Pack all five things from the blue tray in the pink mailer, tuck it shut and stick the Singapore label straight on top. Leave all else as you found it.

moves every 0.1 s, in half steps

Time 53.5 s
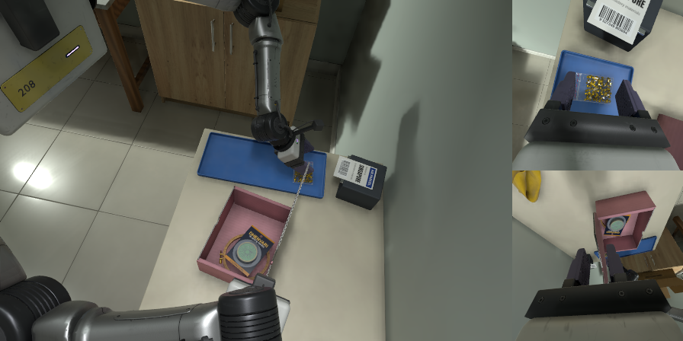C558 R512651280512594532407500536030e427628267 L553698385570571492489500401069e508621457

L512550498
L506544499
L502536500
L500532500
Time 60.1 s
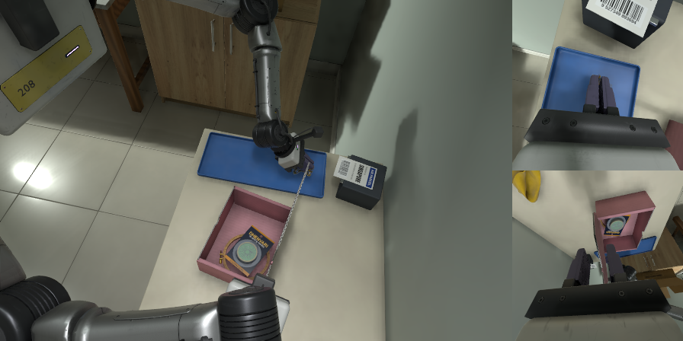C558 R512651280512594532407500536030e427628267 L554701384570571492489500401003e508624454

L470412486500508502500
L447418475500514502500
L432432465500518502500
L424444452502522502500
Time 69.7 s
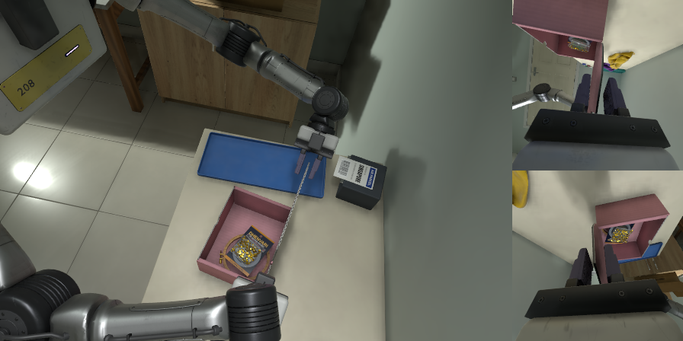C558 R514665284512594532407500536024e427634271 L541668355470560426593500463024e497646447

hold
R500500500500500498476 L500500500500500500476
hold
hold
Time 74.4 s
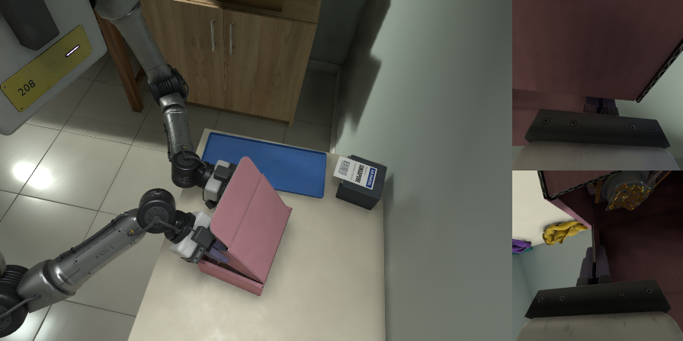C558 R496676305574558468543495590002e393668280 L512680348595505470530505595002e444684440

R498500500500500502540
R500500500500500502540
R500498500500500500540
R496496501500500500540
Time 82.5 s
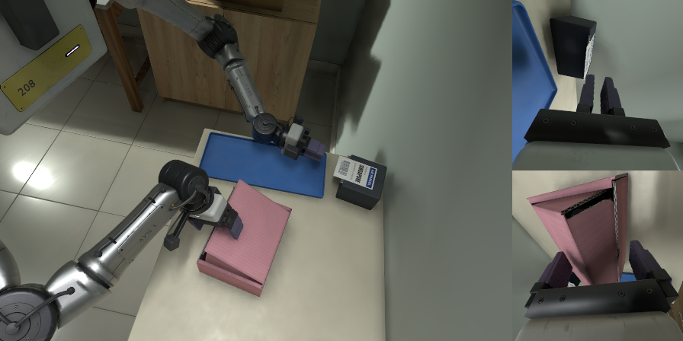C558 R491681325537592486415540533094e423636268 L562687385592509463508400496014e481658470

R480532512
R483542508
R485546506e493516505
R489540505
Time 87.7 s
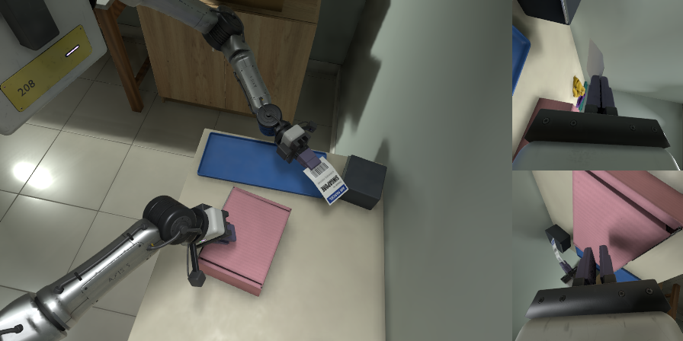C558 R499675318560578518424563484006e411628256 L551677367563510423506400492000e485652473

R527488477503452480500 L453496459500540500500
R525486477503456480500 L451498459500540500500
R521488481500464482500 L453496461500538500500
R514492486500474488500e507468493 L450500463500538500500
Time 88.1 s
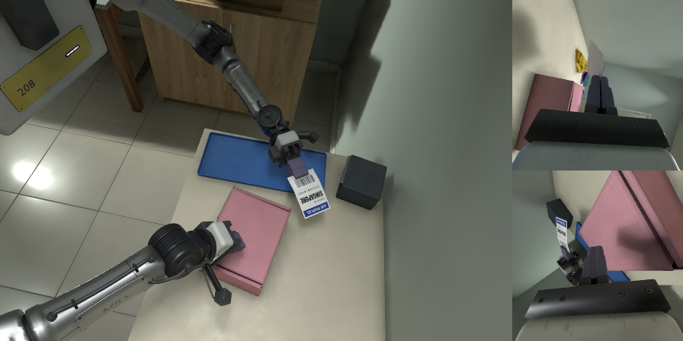C558 R503673313562569537440572465000e409621252 L541677358539510408504400491000e477662468

R509496493501486494500e505476495 L450496463500538500500
L452496463500540500500
L452494463500540500500
R498500500500500500500 L450496465500540500500
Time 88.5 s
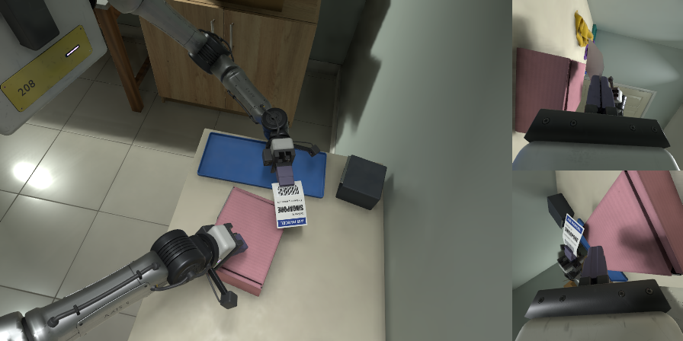C558 R504672313561568540443573463000e410618252 L531676351511510401501400490000e475666461

L450498465500538500500
L452498465500538500500
L452496465502540500500
L452498465502540500500
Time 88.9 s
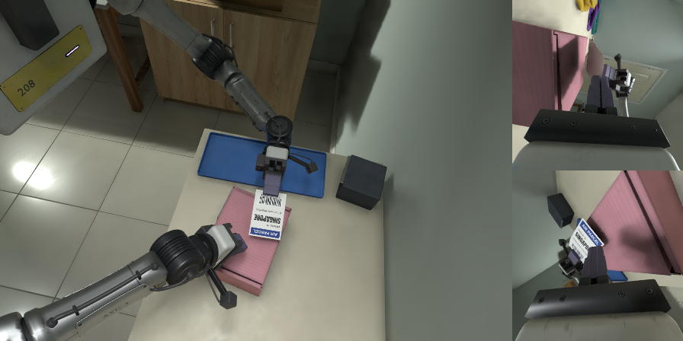C558 R504672313561568540443573463000e410618252 L520675343482511402498401490000e479665454

L456502468500536500500
L459512472500532500500
R500502500 L472524480500520500500
L487536488500510500500
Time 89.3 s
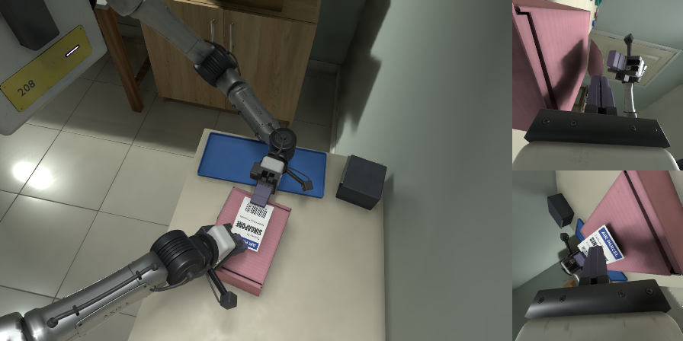C558 R504672313561568540443573463000e410618252 L513679338464510407496401491000e481665446

L495542495
L496538497
L498522498
hold
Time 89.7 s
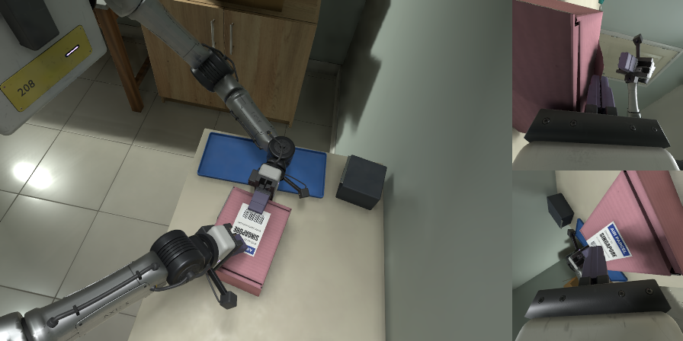C558 R504672313561568540443573463000e410618252 L512685337463510408496401491000e479666443

hold
hold
R506524517 L500496500502500500514
R512548532 L500492500
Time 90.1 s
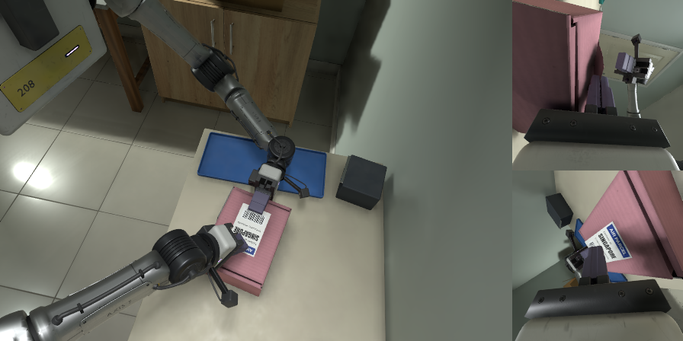C558 R505674314561568540443573463000e411619253 L512685337463510408496401490000e479666443

R513562540 L502492502
R511558536 L502496502
R506548519 L500498500
R501532506
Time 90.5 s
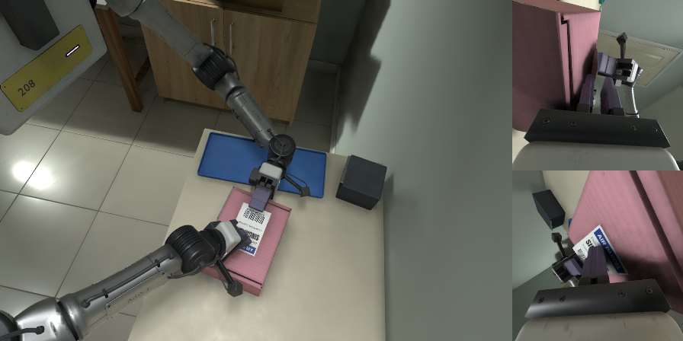C558 R507686321561568540443573463000e415628258 L513684337463511408496401490014e480666443

R500516500
hold
L500500500
R498502500
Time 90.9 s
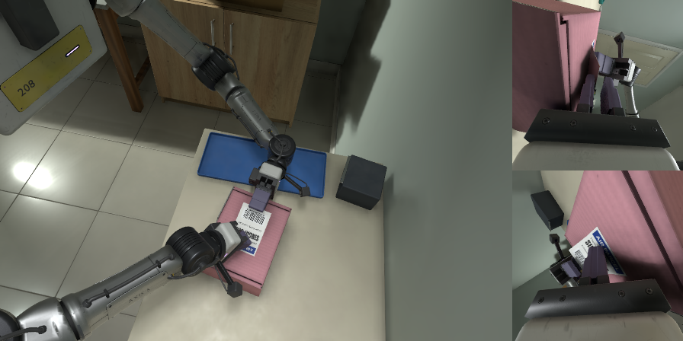C558 R507688321561568540443573463000e415629259 L513683337463511408496401490014e480666444

hold
R500504500
L500500502
R500504500 L506500517
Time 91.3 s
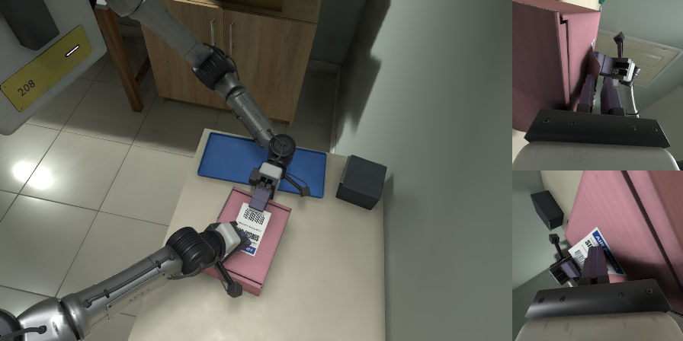C558 R507688321561568540443573463000e415629259 L513683337463511408496401490014e480666444

L514500534
L521500553
L524502564
L524508564502500498500
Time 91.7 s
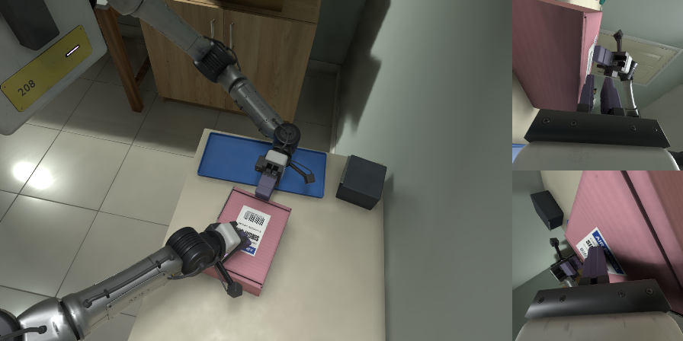C558 R507688321561568540443573463000e415629259 L517684347463511408496401490014e480665450

L521516553506500497500
L512528532513500494500
L503540510519500492500
L498544500521500493500
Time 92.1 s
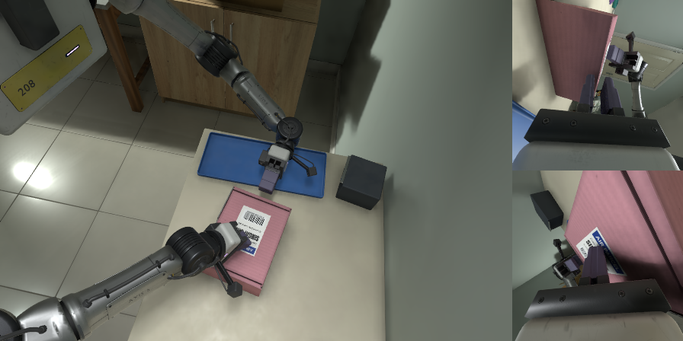C558 R507688321561568540443573463000e415629259 L519690355464523409492403479014e481663455

L496540497521500493500
L495524491513500494500
L494510483
L494504485502500500500
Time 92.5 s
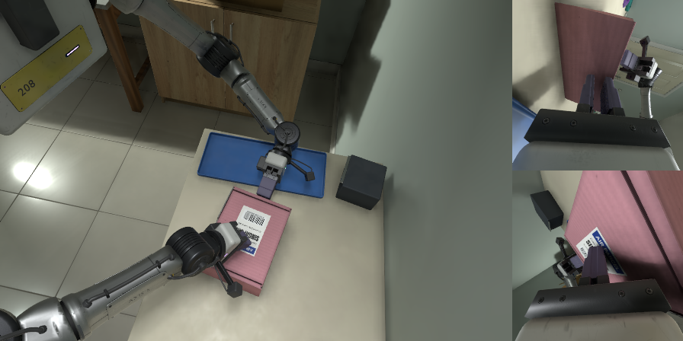C558 R507688321561568540443573463000e415629259 L518695352465531412489405472014e482662454

hold
hold
hold
R506504515
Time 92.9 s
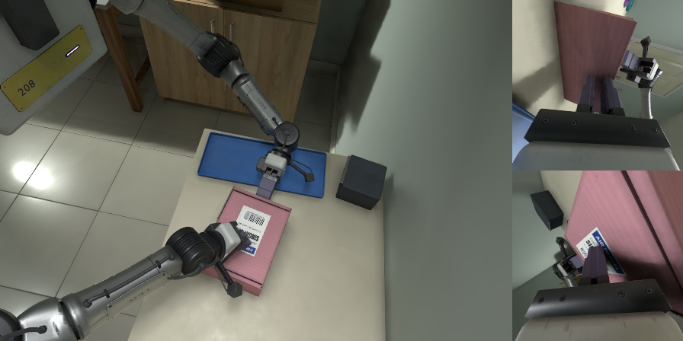C558 R507688321561568540443573463000e415629259 L518695352465531412489405471014e483662454

R510504530
R515504540
R517502541
R515502540
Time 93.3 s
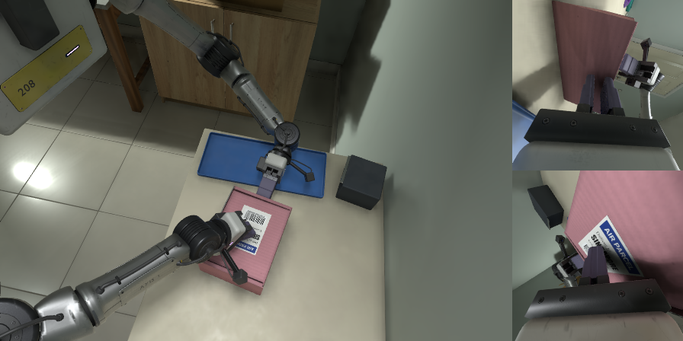C558 R510689328561568540443573463000e419632263 L518695353465531412489405471014e483662454

R515502538
R515502540
R517502543
R517502541
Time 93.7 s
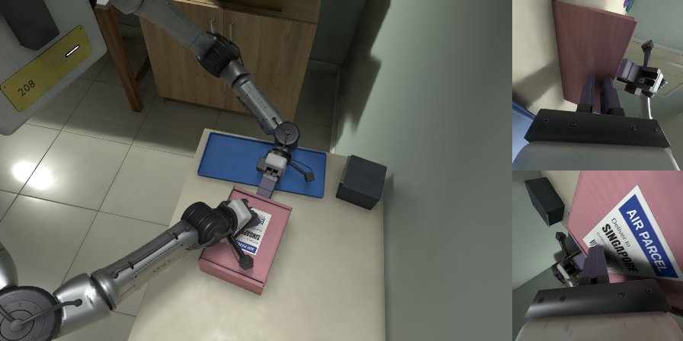C558 R513689336561568540443573463000e423635267 L518695352465531412489405471014e483662454

R515502540
R513502536
R512502532
R509502521
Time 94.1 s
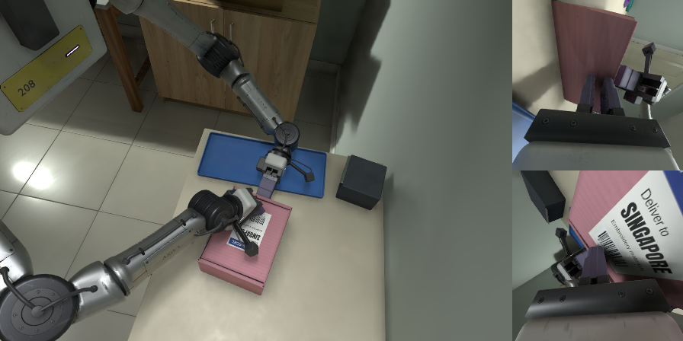C558 R516689343561568540443573463000e427637272 L518695352465531412489405471014e483662454

hold
hold
hold
R492486481
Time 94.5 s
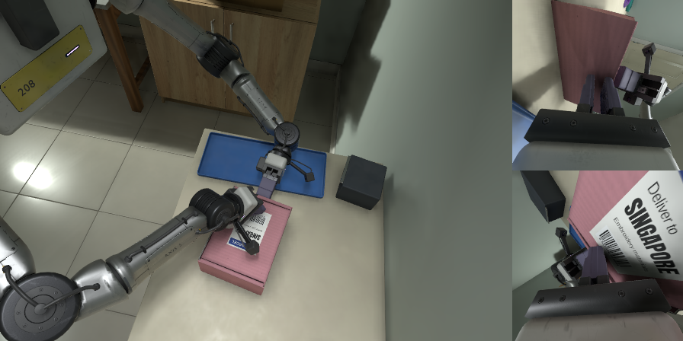C558 R516689343561568540443573463000e428637273 L518695353465531412489405471014e483662454

R483474457
R471476426
R464492408
R463502410
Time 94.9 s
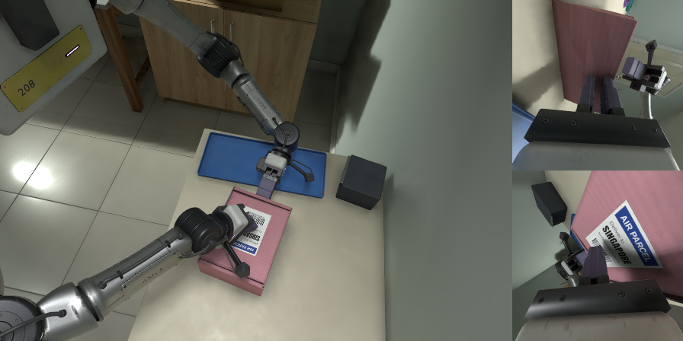C558 R510685327561568540443573463000e420631263 L518695352465531412489405471014e483662454

R470510425
R484518455
R496526485
R506520515
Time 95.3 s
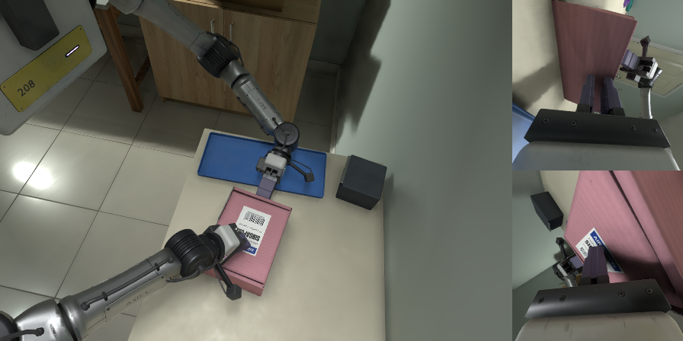C558 R507689320561568540443573463000e415629258 L518695352465531412489405471014e483662454

R512508530
R513504536
R515504538
R514506544
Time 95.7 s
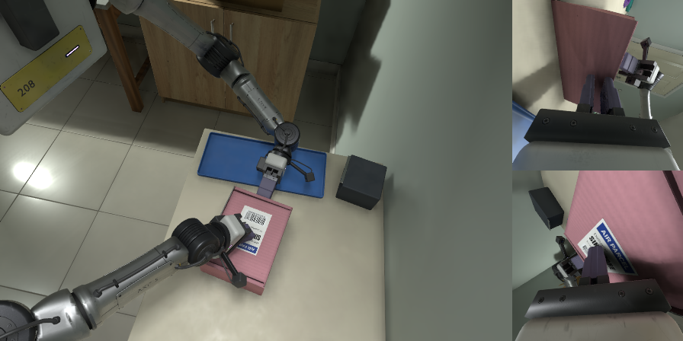C558 R510689327562568539443573462000e418632262 L518695352465531412489405471014e483662454

R516506548
R516506548
R518506549
R516506548
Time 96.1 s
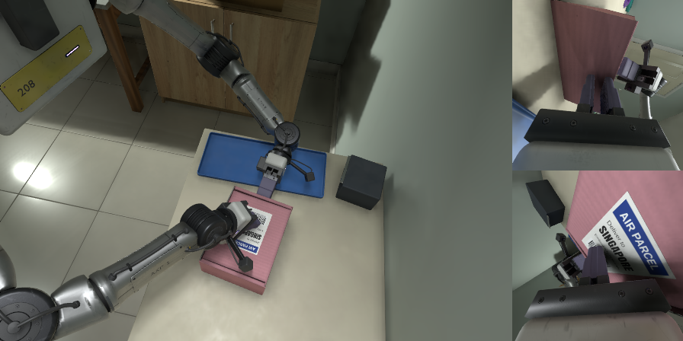C558 R513689335562568539443573462000e423635267 L519695353465531412489405471014e483662454

R516506548
R514506544
R515506542
R508506529
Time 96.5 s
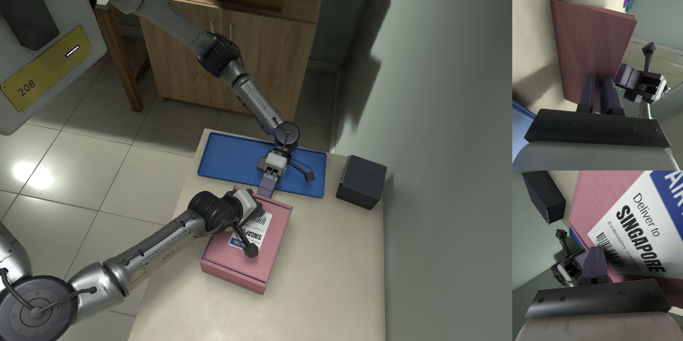C558 R516689342562568539443573462000e427637272 L519695353465531412489405471014e483662454

hold
hold
hold
R499480504502498500540 L504496517500500500536
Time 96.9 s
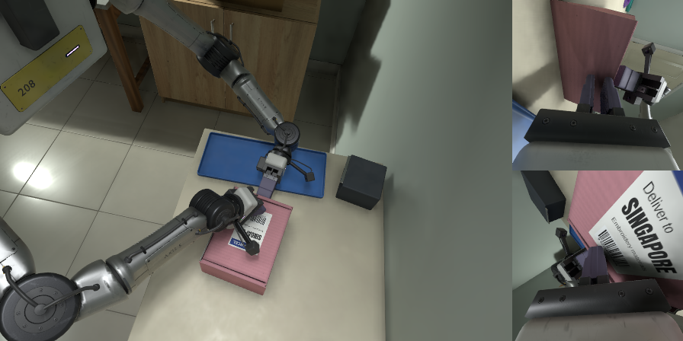C558 R516689343562568540443573463000e428638273 L519695353465531412489405471014e483662454

R498454502500498500540 L510490534
R489434490500500500540 L510472550
R475432478500500502540 L501454551
R452440463500500500540 L492440547e496482560
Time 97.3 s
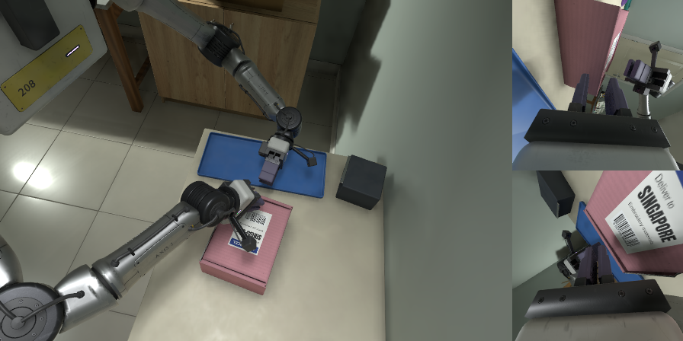C558 R512675341561568540443573462011e426631268 L519688363465531412489405471033e483660463

R434452451500500500540 L484436542
R425460442500500500534 L484448532
R427460444 L489464521
R442468454 L497482510
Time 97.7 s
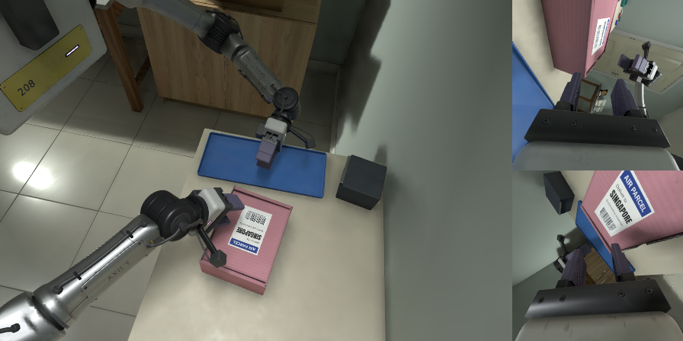C558 R497666329562568540443573462047e412625255 L517678369465531412489405471050e482656473

R458478468 L499494504
R478488483
R493496495
hold
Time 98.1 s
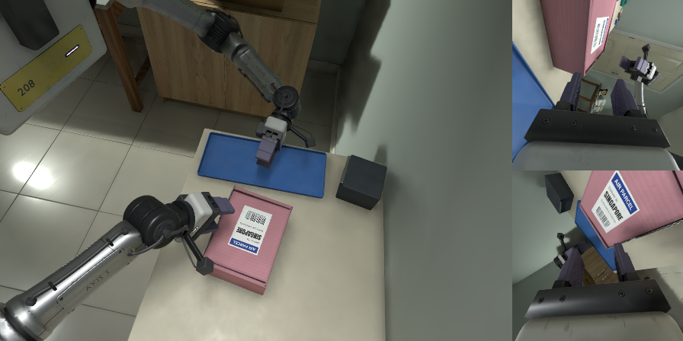C558 R493664326561568540443573462050e406622251 L517677369465531412489405471050e482655474

hold
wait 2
L500500498
hold
hold
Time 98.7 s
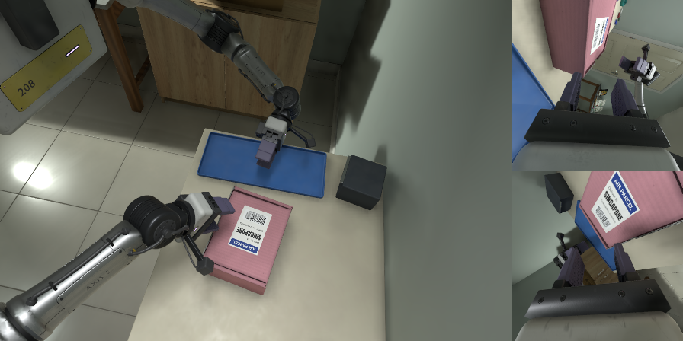C558 R493664326561568540443573462050e406622251 L517677369465531412489405471050e482655473

hold
hold
hold
hold
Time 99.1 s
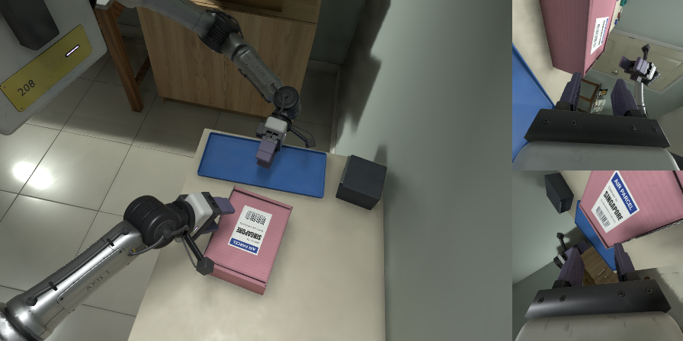C558 R493664326561568540443573462050e406622251 L517677369465531412489405471050e482655473

hold
hold
hold
hold
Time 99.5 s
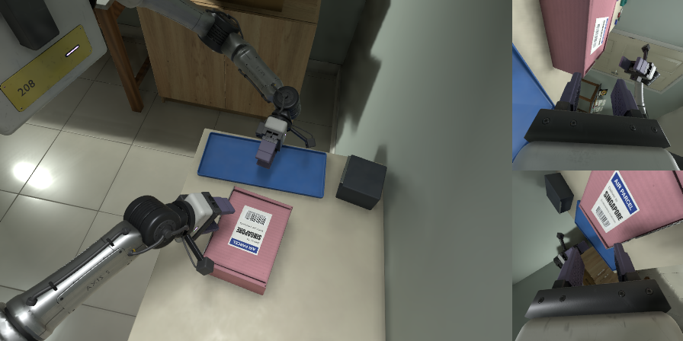C558 R493664326561568540443573462050e406622251 L517677369465531412489405471050e482655473

done
